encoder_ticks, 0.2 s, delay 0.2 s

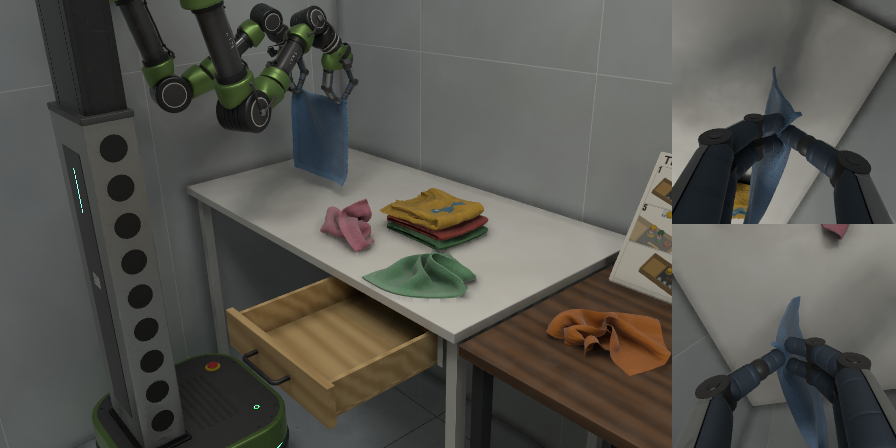R joints -22 11 114 -21 -84 -150, 559 -71 1075, 11 4 -99, -97 21 -10, 0, tips 0 -7 142, 12 9 144, -12 9 144. L joints -12 8 118 -15 -82 -158, 558 146 1075, 11 -5 -99, 97 22 10, 0, tips 0 6 142, 12 -8 144, -12 -7 144. Torso joints 743. Base. Camera -584 -1572 1479, 55 74 -38, 79 -61 -5
1798,2177,3343,1805,1094,339,0,0,-7,142,12,9,144,-12,9,144,1913,2142,3390,1881,1111,251,0,0,6,142,12,-8,144,-12,-7,144,743,0,0,2048

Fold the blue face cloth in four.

1808,2188,3282,1809,1144,349,0,0,8,134,12,-4,138,-12,-4,139,1919,2156,3324,1883,1163,260,0,0,-8,134,12,4,139,-12,6,138,743,0,0,2048
